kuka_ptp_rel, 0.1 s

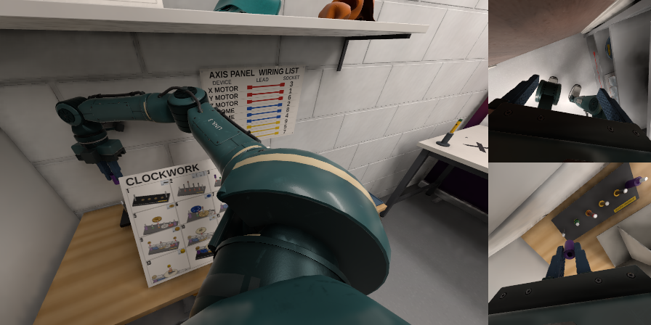R joints 103 41 -109 58 104 -87 87, 585 -363 967, -1 0 -100, -95 -30 1, 19. L joints 4 27 -48 114 18 -90 60, 292 112 665, 10 -6 -99, 13 -99 7, 110. Torso joints 366. Base. Head -72 34. Camera 57 -84 1312, 25 -79 -57, -95 -31 0

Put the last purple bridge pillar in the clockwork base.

R: PTP_REL {A1 -0.10, A2 -0.54, A3 -1.34, A4 -0.43, A5 0.92, A6 1.07, A7 -0.17}
R: GRIP(0.2)
